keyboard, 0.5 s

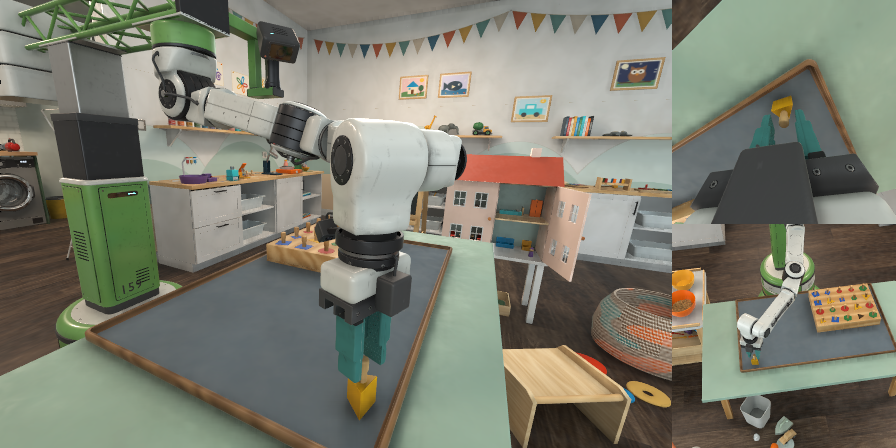R 37 233 301, 0 100 1, -73 1 -68, 32. Base. Camera 1050, 1 24 97, 100 -3 0

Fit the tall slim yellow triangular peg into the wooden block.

> f4 x32
